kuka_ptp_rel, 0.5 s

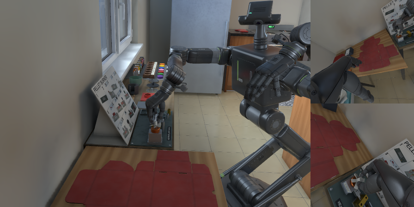R joints 100 5 -96 76 60 -69 69, 593 82 112, -1 0 -100, 98 18 -1, 3, tips 16 35 124, 16 60 125, 7 45 63, -10 43 56, -22 42 51. L joints -43 84 100 121 96 -101 25, 328 429 334, 0 0 -100, -100 0 0, 96, tips 15 12 123, 21 -106 124, 4 -106 125, -13 -107 122, -28 -104 102. Torso joints 200. Base. Camera 922 1155 630, -27 -89 -36, -96 28 2

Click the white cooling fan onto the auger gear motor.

R: PTP_REL {A1 -0.33, A2 -0.13, A3 -0.04, A4 -0.11, A5 -0.35, A6 -0.29, A7 0.50}
R: GRIP(0.0)
R: SET_thumb({thumb_x 1.5, thumb_y 0.9, thumb_z 0.0})
